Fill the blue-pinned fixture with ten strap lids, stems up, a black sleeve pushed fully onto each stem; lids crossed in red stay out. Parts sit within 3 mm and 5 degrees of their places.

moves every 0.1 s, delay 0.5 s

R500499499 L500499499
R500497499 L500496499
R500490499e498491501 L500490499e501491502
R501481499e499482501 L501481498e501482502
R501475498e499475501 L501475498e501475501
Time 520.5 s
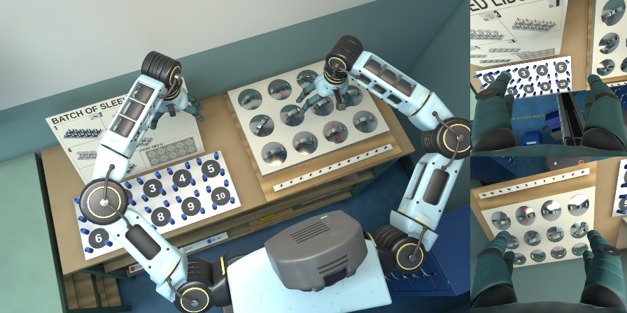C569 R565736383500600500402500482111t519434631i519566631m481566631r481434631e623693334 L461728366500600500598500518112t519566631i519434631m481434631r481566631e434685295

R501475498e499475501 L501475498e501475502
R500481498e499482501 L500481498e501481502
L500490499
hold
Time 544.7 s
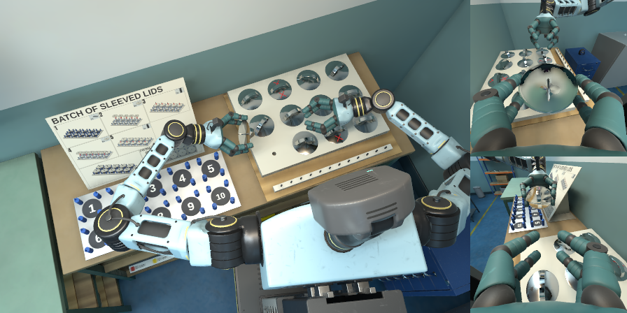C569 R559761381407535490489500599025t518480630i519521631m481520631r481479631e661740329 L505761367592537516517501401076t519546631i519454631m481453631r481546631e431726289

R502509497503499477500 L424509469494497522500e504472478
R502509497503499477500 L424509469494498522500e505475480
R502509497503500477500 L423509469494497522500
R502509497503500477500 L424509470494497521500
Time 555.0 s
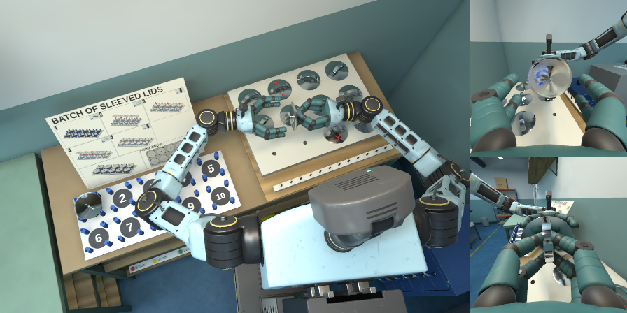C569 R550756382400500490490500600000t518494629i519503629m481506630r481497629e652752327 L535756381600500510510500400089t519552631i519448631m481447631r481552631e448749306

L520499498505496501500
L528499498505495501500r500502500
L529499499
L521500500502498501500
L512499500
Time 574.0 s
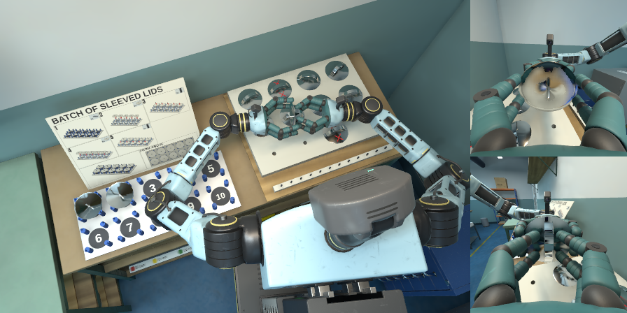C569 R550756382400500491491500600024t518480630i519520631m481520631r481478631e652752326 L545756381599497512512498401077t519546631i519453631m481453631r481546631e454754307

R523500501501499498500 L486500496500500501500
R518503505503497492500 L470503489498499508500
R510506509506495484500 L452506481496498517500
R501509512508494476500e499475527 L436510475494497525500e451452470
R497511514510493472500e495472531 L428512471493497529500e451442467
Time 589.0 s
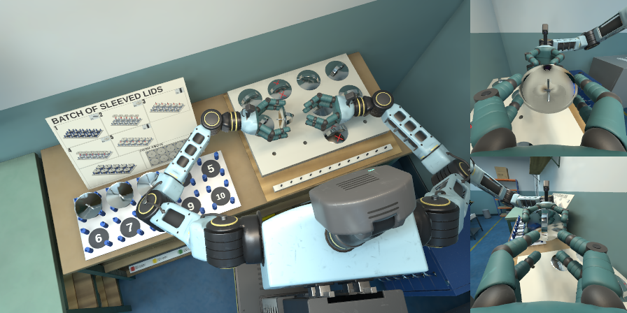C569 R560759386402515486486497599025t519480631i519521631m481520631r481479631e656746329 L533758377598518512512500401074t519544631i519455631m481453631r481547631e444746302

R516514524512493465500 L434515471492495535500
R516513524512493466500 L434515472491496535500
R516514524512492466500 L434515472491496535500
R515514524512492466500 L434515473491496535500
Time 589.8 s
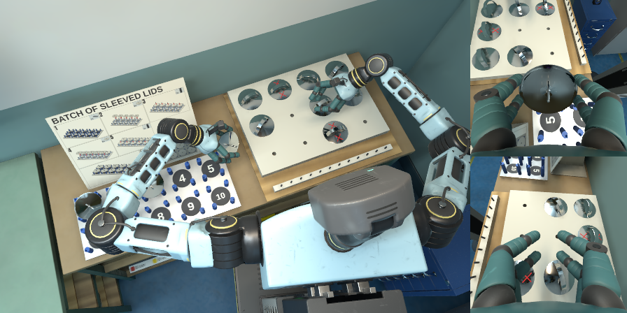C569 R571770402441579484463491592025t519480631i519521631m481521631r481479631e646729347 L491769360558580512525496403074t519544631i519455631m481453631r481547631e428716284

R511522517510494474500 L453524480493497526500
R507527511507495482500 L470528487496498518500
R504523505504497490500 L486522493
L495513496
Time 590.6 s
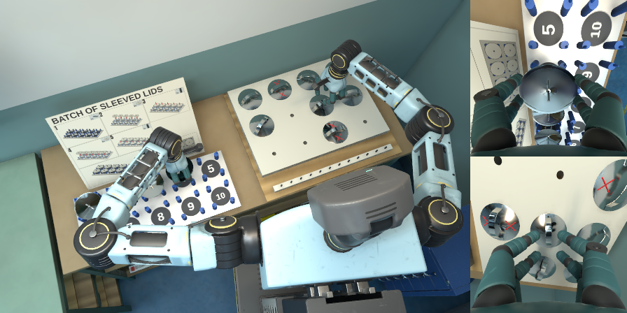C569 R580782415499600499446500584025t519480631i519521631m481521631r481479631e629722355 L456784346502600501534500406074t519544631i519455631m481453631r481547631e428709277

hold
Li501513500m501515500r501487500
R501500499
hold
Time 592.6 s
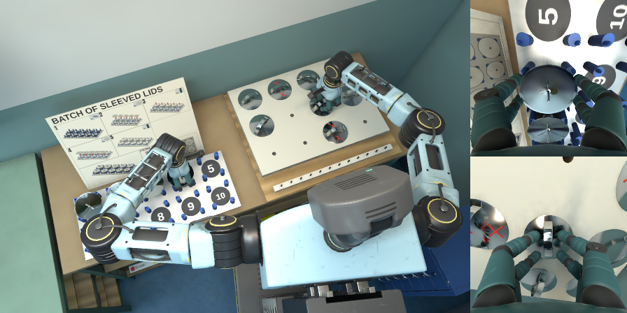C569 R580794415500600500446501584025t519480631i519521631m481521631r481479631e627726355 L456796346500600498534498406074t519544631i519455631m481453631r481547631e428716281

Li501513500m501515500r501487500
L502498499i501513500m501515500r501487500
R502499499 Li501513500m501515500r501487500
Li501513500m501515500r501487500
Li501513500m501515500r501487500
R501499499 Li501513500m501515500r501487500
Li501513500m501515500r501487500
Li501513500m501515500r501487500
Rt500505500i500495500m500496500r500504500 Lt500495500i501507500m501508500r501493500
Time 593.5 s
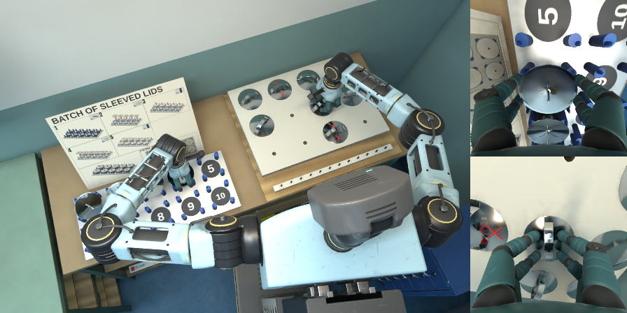C569 R580794415500600500446500584025t519480631i519521631m481521631r481479631e627727355 L456796346500600498534498406074t519544631i519455631m481453631r481547631e428716281

Lt500501500i500500499m500501500r500499500
Rt500505500i500495500m500496500 Lt500502500i500498500m500498500r500502500
Rt500505500i500495500m500496500r500504500 Lt500504500i500496500m500496500r500504500
Rt500505500i500495500m500496500r500504500 Lt500507500i500494500m500494500r500506500
Rt500505500i500495500m500496500 Lt500507500i500495500r500506500
Rt500505500i500495500m500496500r500504500 Lt500504500i500497500m500499500r500502500
Rt500505500i500495500m500496500r500504500 Lt500501500i500499500m500501500r500499500
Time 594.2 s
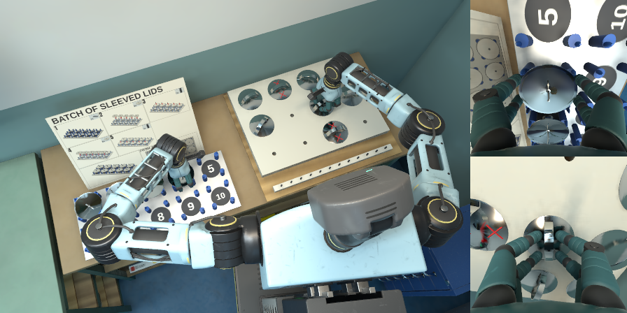C569 R580794415500600500446500584016t519485631i519517631m481517631r481483631e627726355 L457796346500600498534498406077t519546631i519453631m481451631r481548631e428716281

Rt500505500i500495500m500496500 Lt500499500
Ri500494500m500496501r500504501
Rt500500499i500500499m500496500r500504500 Lm500501500
Rt500505498i500493497m500495498r500505498
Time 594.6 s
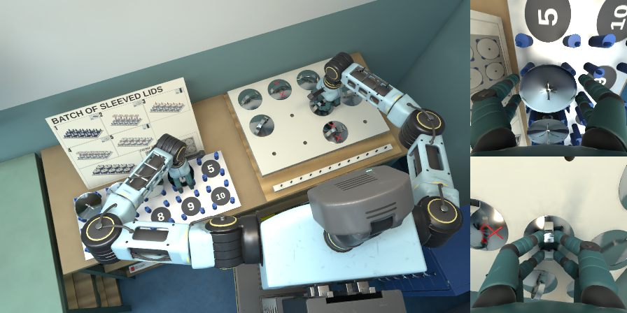C569 R580794415500600500446500584004t519491631i519511631m481513631r481487631e627726355 L457796346500600498534498406089t519553631i519448631m481446631r481554631e428716281

Rt500513494i500481490m500484491r500516492
Rt500516492i500477487m500480488r500520489
R501496499 L501496499
R501490499 L501491499
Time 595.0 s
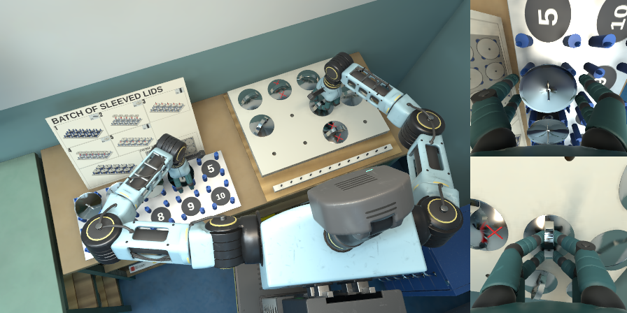C569 R580794415500600500446500584000t519493632i519508632m481510632r481490631e627727355 L457796346500600498534498406089t519552631i519448631m481447631r481552631e428716281

R501479499t500513493m500483491r500516491 L501483499
R501468499 L500473499
R498464495499501505500 L509469503501500496500
R493467488496503514500 L525470510503501487500
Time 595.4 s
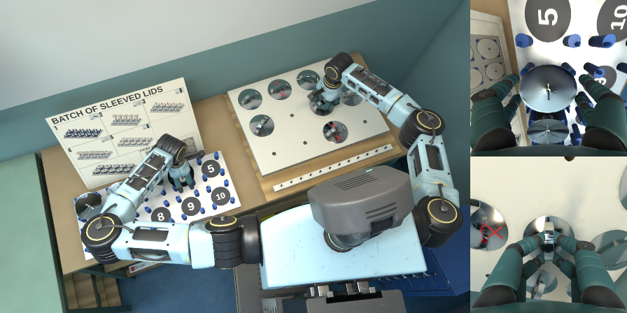C569 R580794415500600500446500584000t518496630i519506631m481506629r481494629e627726355 L457796346500600498534498406089t519552631i519448631m481448631r481552631e428716281

R489473481492505522500t500515492i500476486m500480489r500519489 L540473517505502477500
R486477477490507528500t500517490i500473483m500478486r500521487e529505489 L551474523506503471500
R485478475489507531500t500518489i500471481m500475484r500524485 L556475525507504468500
R484478474488508533500m500476484 L558475526508504466500
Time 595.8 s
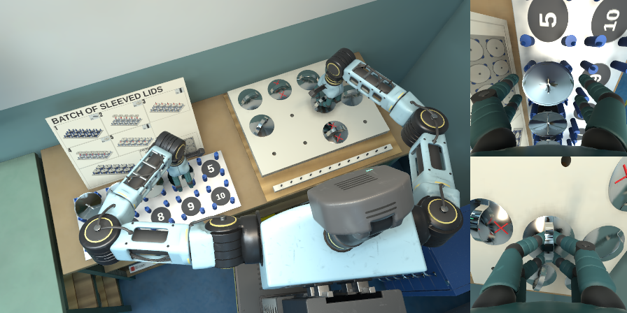C569 R580786415499600500446500584000t518496630i519506631m481506629r481494629e629724355 L457789347501600498534498406089t519552631i519448631m481448631r481552631e428713279

R483478473488508533500r500523485 L559475526509504466500
R483478472488508533500 L559475526509504466500
R483478472488508534500 L559475527509504466500e506522520
R483478473488508534500 L559476527509503465500
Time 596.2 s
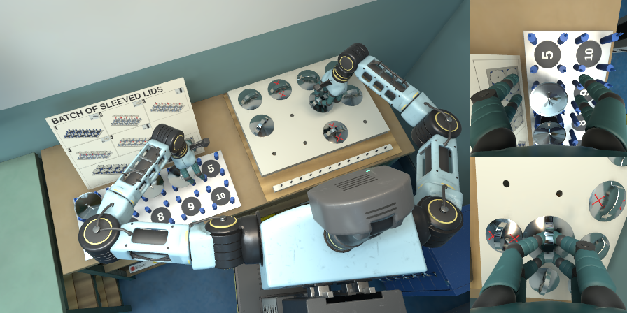C569 R575778408473596492452494588000t518497630i519506630m481505629r481495629e638724352 L471781353527596503530495405089t519552631i519448631m481448631r481552631e428714281

R483479473488508534500 L560476527509503465500
R482479473488508533500 L560476527509503465500
R482480472488508533500 L559476527509503466500
R481479473488508534500 L560477527508503466500
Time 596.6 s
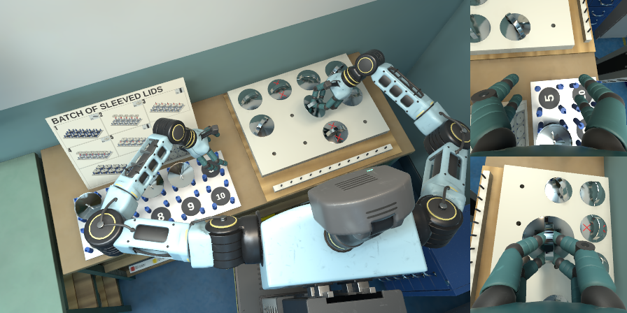C569 R569771400441579485463490592000t518497630i519506630m481505629r481495628e647730346 L490773362560580509523493403089t519552631i519448631m481448631r481552631e429720286

R481481473488508534500e509527473 L559479525508503466500
R479483475488508533500 L558481523508503466500
R478487480489508530500 L552485518508503469500
R478492486491507525500 L541491513507502474500
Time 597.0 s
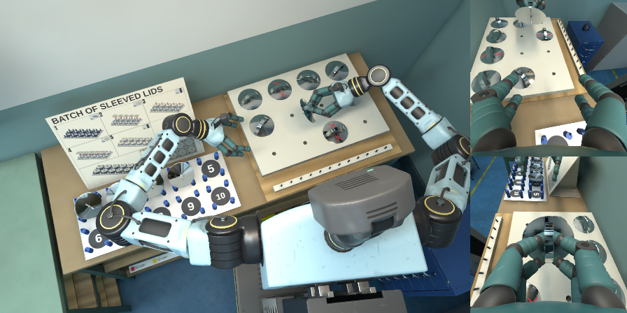C569 R562764391416551483475491596000t518497630i519506630m481505629r481495628e653737338 L510764371585551512517495402089t519552631i519448631m481448631r481552631e433730294

R482496492493505519500 L528496507505501481500
L516499502
Rt501513493i500478487m500483491r500515492 L507499500
Rt501512493i500479488m500484491r500514492
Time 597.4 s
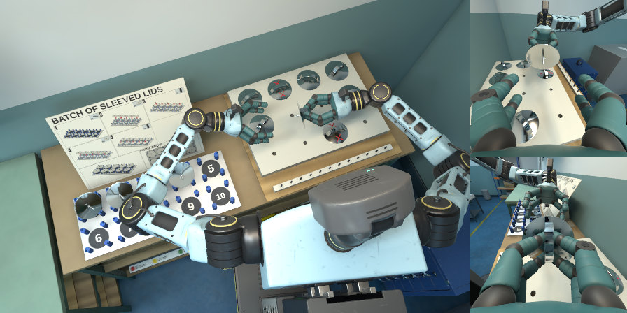C569 R555757383402517486485496599000t518497630i519506630m481505629r481495628e655746330 L528757379598517511511498401089t519552631i519448631m481448631r481552631e444745302

hold
hold
hold
hold
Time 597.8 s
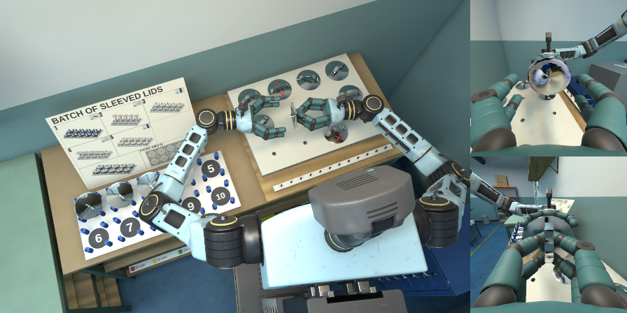C569 R551756382401501490490500599000t518497630i519506630m481505629r481495628e652752327 L535756381600500510510501400089t519552631i519448631m481448631r481552631e451753304

R499500498 L500500499
hold
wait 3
R500499499 L510500498499498497500t500502500i500498500m500498500r500502500
L520501498498497495500e508507500
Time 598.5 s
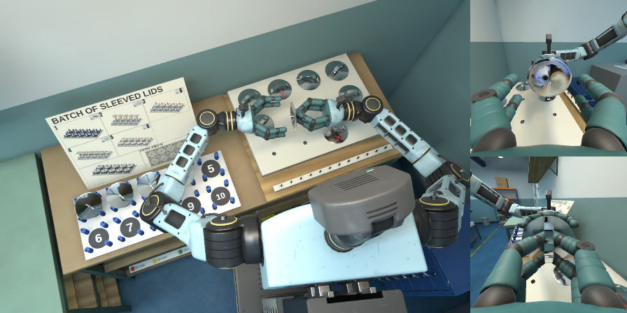C569 R551756382401500490490500599000t518496630i519506630m481505629r481495628e652752327 L535756381599500510510500401089t519552631i519448631m481448631r481552631e451753304

L528501498498497495500r500502500
L529500500498497496500
L522499500
hold
hold
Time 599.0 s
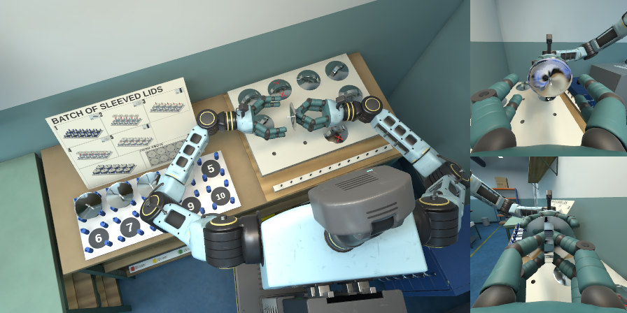C569 R550756382401500490490500599000t518496630i519506630m481505629r481495628e652752327 L536756381599499511511500401090t519553631i519447631m481447631r481553631e452754304

hold
hold
hold
Lt500494500i500505500m500506500r500495500
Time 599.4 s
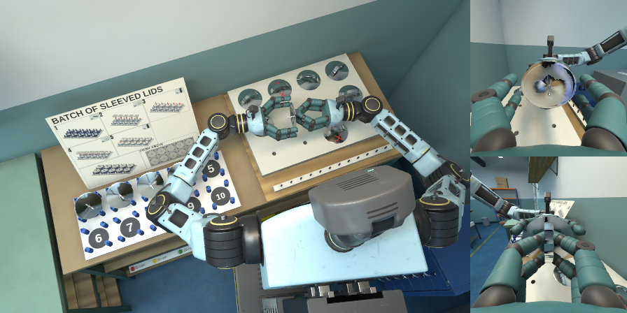C569 R550756382401500490490500599000t518496630i519506630m481505629r481495628e652752327 L545756381599495514514497401092t519554631i519446631m481446631r481554631e455756305

hold
Lt500494500i500506500
Lt500494500i500506500m500505500r500495500
Lt500494500i500506500m500506500r500495500
Lt500499500i500501500m500501500r500495500
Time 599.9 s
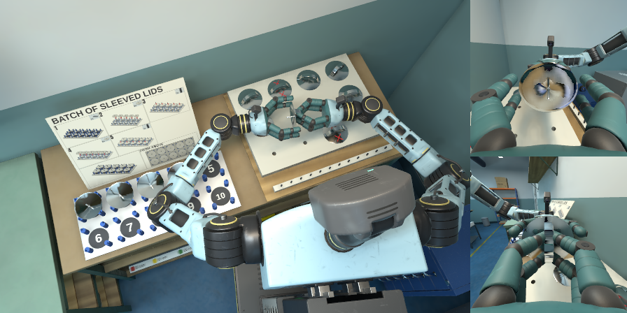C569 R550756382401500490490500599000t518496630i519506630m481505629r481495628e652752327 L545756381599495514514497401092t519554631i519446631m481446631r481554631e455756305

Lt500498500i500503500m500503500r500498500
Lt500494501i500509501m500509501r500493501
Lt500490501i500515501m500515501r500488501
Lt500489500i500516500m500517500r500486500
Lr500486500
Lm500515500
Lt499490500
hold
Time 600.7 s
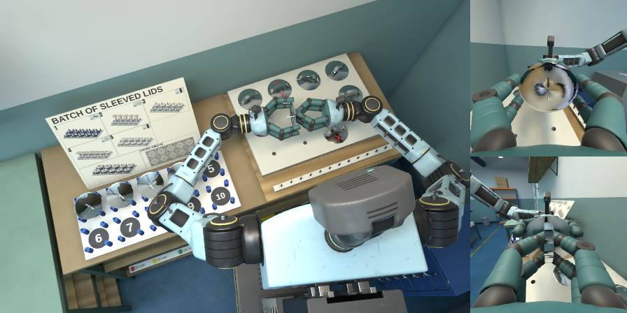C569 R550756382401500490490500599000t518496630i519506630m481505629r481495628e652752327 L545756381599495514514497401076t519545631i519454631m481453631r481546631e455756305

hold
Rt500507497i500489495m500492496r500508497
Rt500501500i500501500m500499500r500499500
Rt500498500i500502500m500502500r500498500
Rt500496500i500503500m500503500r500496500
Rt500488500i500509500m500511501r500489501
Rt501484500i500512500m500516501r500483502
Ri500510500m500510501r500487502
Rt500495500r500494501
hold
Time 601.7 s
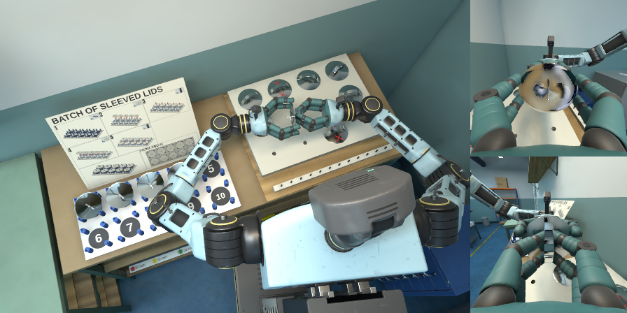C569 R550756382401500490490500599000t518493630i519509631m481508629r481492629e652752327 L545756381599495514514497401076t519545631i519454631m481453631r481546631e455756305

Rt500501501
R502500499 L499499499
R506500499 L497500499
R513499500r500501501 L494500498
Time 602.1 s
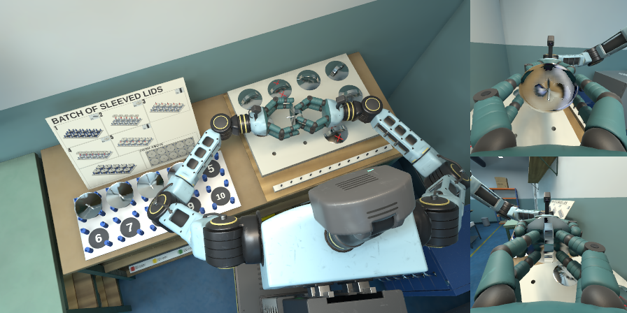C569 R550756382401500490490500599025t519479630i519520631m481520631r481478631e652752327 L545756381599495514514497401076t519545631i519454631m481453631r481546631e455756305

R522499501 L490500497
R530500500501500495500r500501500 L483502494499500505500
R536500498504498486500 L473506490497499515500
R541500495506497477500 L464509485495498524500
R544500493507496471500 L457511482493497531500
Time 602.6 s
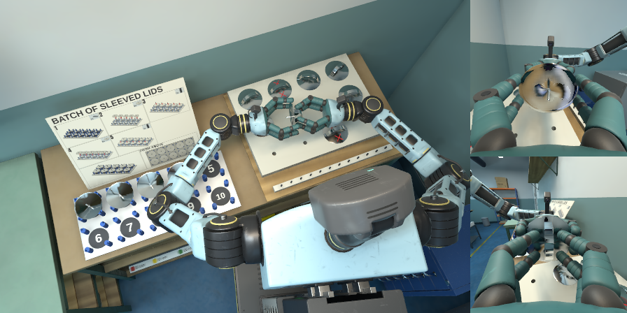C569 R552756382401500490490500599025t519479631i519521631m481520631r481478631e653752326 L545756381599495514514497401076t519545631i519454631m481453631r481546631e455756305

R546501493507495469500 L454512480492497534500
R547501493507495467500 L453513479492497535500
R547501493507495467500 L453514480492498535500
R548501493508495466500 L453514480492498536500
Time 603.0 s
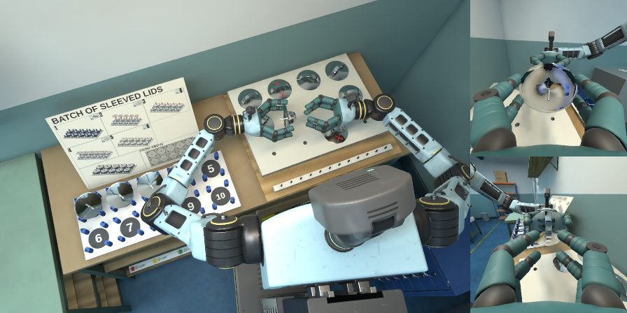C569 R562757382401512489489498599025t519479631i519521631m481520631r481479631e660746324 L537758378599507515515496401076t519545631i519454631m481453631r481546631e448751302

R547501492508495466500 L453514480492497536500
R547502492508495466500 L454514480492497536500
R547502492507496466500 L454515481492497536500
R547502493507496466500 L454515481491497536500
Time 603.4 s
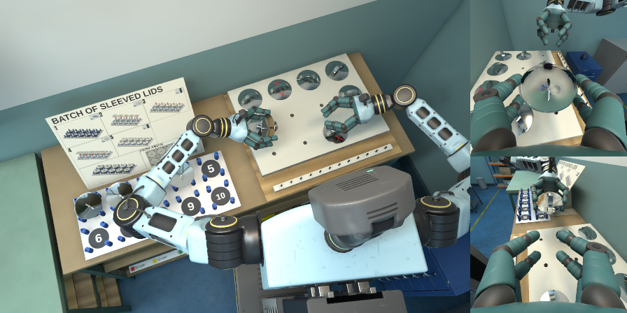C569 R577758380412545487483495598025t519479631i519521631m481520631r481479631e669733323 L523763372588544516521494402076t519545631i519454631m481453631r481546631e436735297

R546502493507496465500 L454515481491497537500
R546502493508495465500 L454515481491496537500
R545502492508495466500 L454516481492497537500
R545503492508495466500 L455517481492497536500
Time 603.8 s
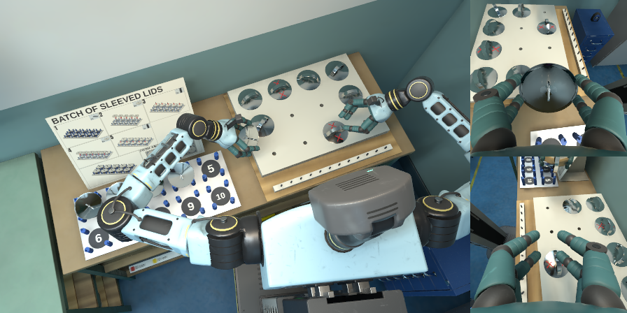C569 R593759377435575488476494597025t519479631i519521631m481520631r481479631e673725321 L508769366565575513526495403076t519545631i519454631m481453631r481546631e432725294

R541503492507496469500 L461520484493497531500
R534502494505497474500 L472527488495498523500e504506509
R524501495504498481500e501495501 L484527493497499515500e504506508
R514500497 L493519496
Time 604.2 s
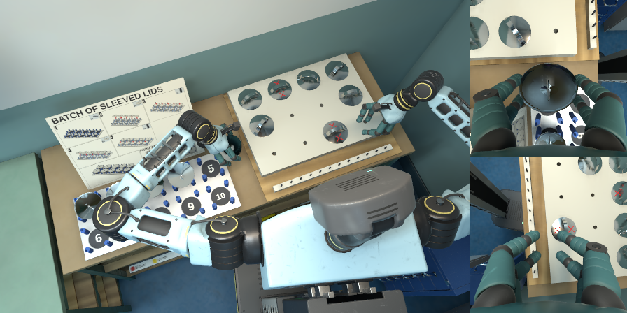C569 R608761376467594493470496595025t519479631i519521631m481520631r481479631e674720320 L492775360531595507531497405076t519545631i519454631m481453631r481546631e431722294

hold
hold
hold
R500500499
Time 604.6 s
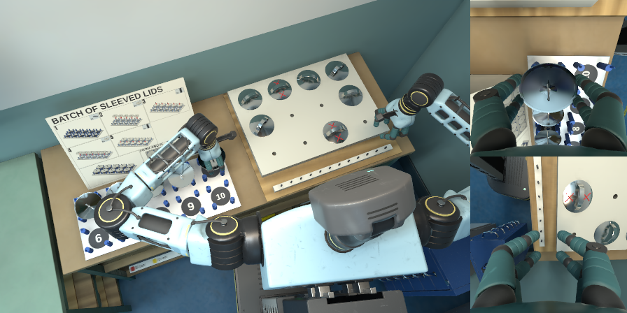C569 R620762374496600499465499594025t519479631i519521631m481520631r481479631e675718319 L481782356503600501534500406076t519545631i519454631m481453631r481546631e432723295

L500501499
L500508499499500500500
L500516499498500501500
L500523499498500502500
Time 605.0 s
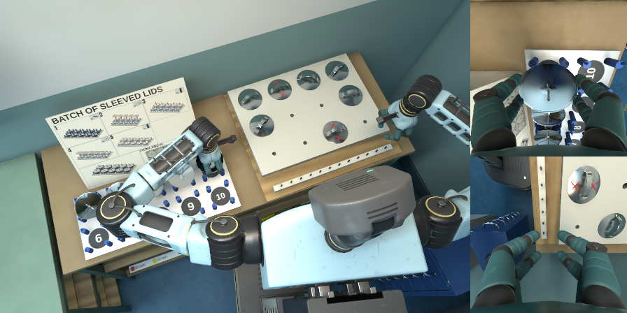C569 R622762374500600500465500594025t519479631i519521631m481520631r481479631e675717319 L481785355500600501534501406076t519545631i519454631m481453631r481546631e432723296

L500527499
L500524499499500501500
L500519499
hold
hold
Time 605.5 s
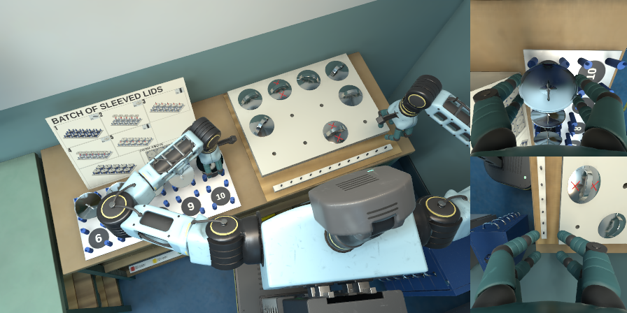C569 R622762374500600500465500594025t519479631i519521631m481520631r481479631e675717319 L481788355499600499534499406076t519545631i519454631m481453631r481546631e433725297

hold
hold
hold
Lt500495500i500507500m500508500r500493500
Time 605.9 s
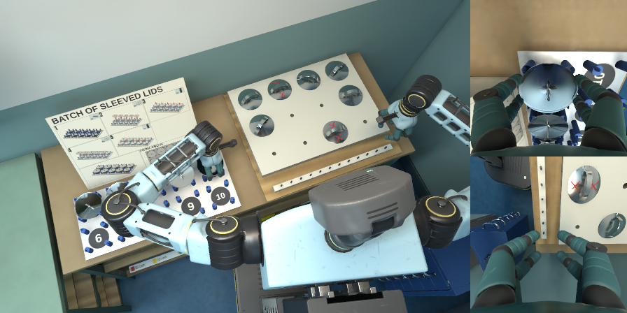C569 R622762374500600500465500594025t519479631i519521631m481520631r481479631e675717319 L481795355498600498534499406076t519545631i519454631m481453631r481546631e434728298

Lt500499500i500499500m500499500r500499500
Lt500502500i500498500m500498500r500502500
L500500499t500504500i500496500m500496500r500504500
Lt500507500i500496500m500496500r500506500
Li500496500m500496500r500506500
Lt500503500i500498500m500499500r500502500
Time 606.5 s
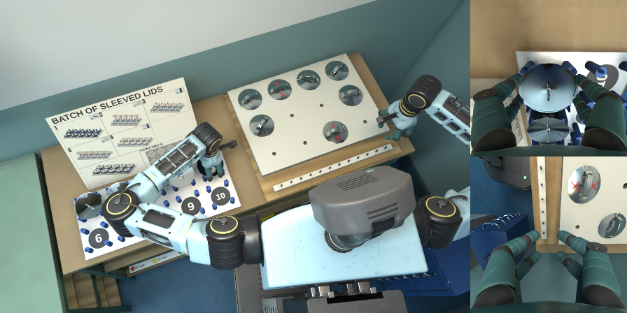C569 R622762374500600500465500594025t519479631i519521631m481520631r481479631e675717319 L481796355498600498534499406077t519546631i519453631m481452631r481547631e434728298

hold
L500493499t500499500
L500483499
L500473499
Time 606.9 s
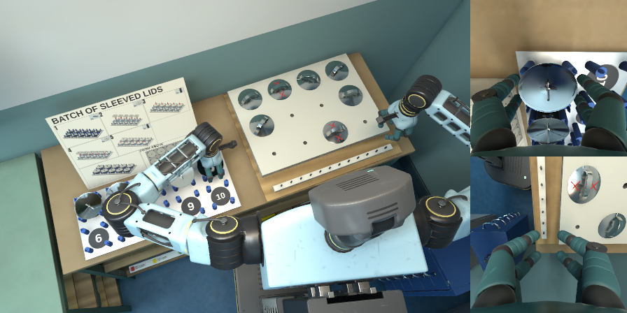C569 R622762374500600500465500594025t519479631i519521631m481520631r481479631e675717319 L481796355498600498534499406088t519552631i519448631m481448631r481552631e434728298

L500468499
L500471499
L500481499
hold
hold
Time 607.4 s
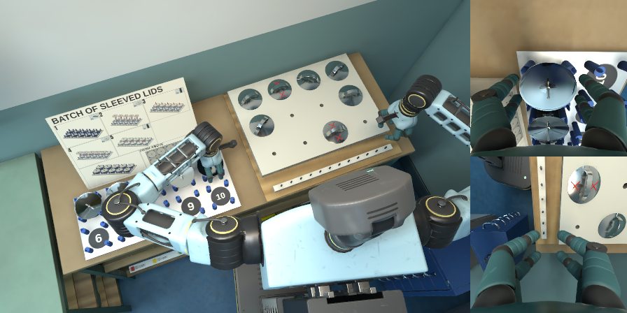C569 R622762374500600500465500594025t519479631i519521631m481520631r481479631e675717319 L481793355498600498534499406088t519552631i519448631m481448631r481552631e433727298

hold
hold
L511499498500505500500t500493500i500506500m500506500r500495500
L523499497500511500500t500487500i500512500m500512500r500489500
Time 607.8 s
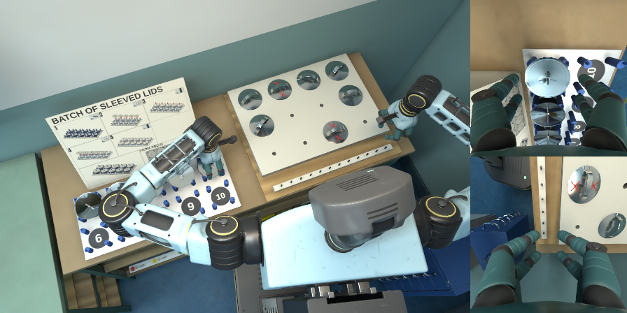C569 R622762374500600500465500594025t519479631i519521631m481520631r481479631e675717319 L481785355498600498534499406088t519552631i519448631m481448631r481552631e433725297

L539498496500520500500t500487500i500512500m500512500r500489500
L552497495501526500500t500488500i500512500m500512500r500489500
L560497493501530499500t500488500i500512500m500512500r500489500
L564497492501532499500t500488500i500512500m500512500r500489500e527517539
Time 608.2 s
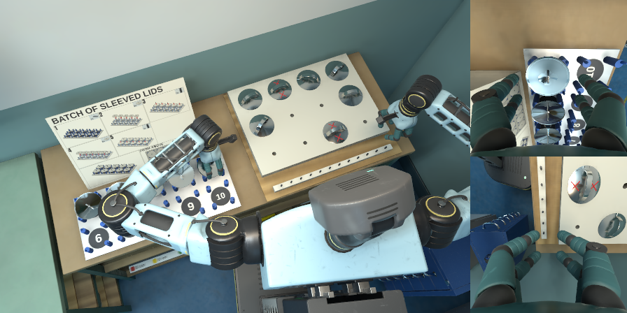C569 R622762374500600500465500594025t519479631i519521631m481520631r481479631e675717319 L481785355498600498533499406086t519551631i519449631m481449631r481551631e433725298

L565498489500533498500t500488500i500512500m500512500r500488500
L565498486500534499500t500488500i500512500m500512500r500488500
L564499481500534498500t500488500i500512500m500512500r500487500
L562501477500534499500t500495500i500512500m500512500r500487500
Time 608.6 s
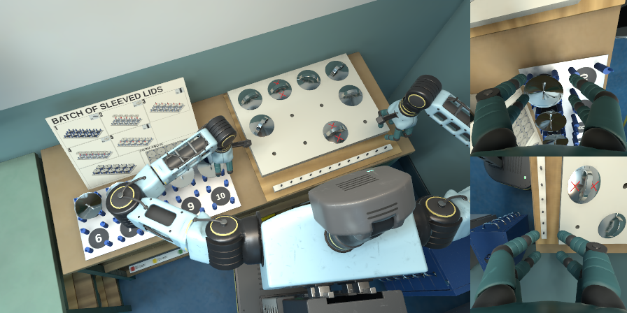C569 R622762374500600500465500594025t519479631i519521631m481520631r481479631e675717319 L495784354498600499509499400055t519534631i519463631m481463631r481539631e437730306

L560506475500533498500t500496500i500505500m500505500r500494500
L555511474500531498500i500505500m500505500r500494500
L541520480500523498500t500496499i500504498m500504498r500495498
L524526486500515499500t499500500i500501500m500501500r500498500
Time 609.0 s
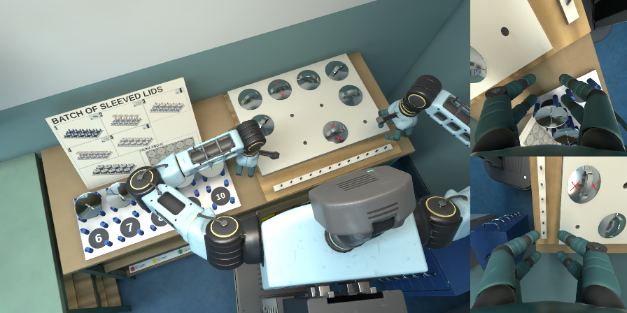C569 R622762374500600500465500594025t519479631i519521631m481520631r481479631e675717320 L516784350498600499472499404027t519519631i519477631m481477631r481525632e448735319

L511522493t499500500i500501500m500501500r500499500
hold
hold
hold
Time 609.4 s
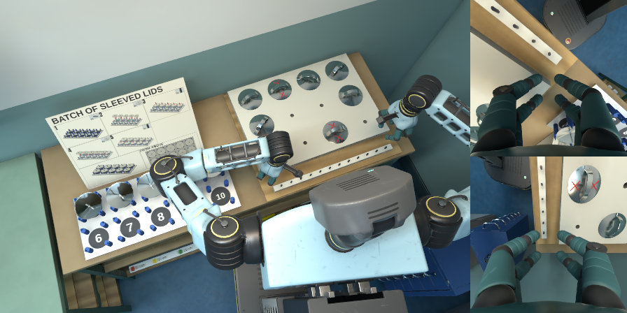C569 R622762374500600500465500594025t519479631i519521631m481520631r481479631e675717319 L534787343499600500442500419015t519515631i519484631m481484631r481516631e460740327

hold
L499500499
hold
hold
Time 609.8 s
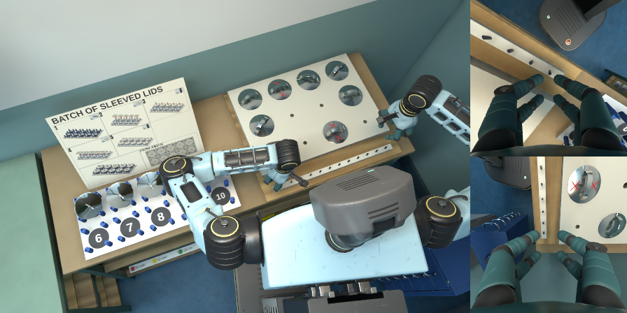C569 R622762374500600500465500594025t519479631i519521631m481520631r481479631e675717319 L537793342500600500437500423014t518515631i519485631m481485631r481515631e463743327

L498500499
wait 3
L499505498
L499510498
L499514497501500499500
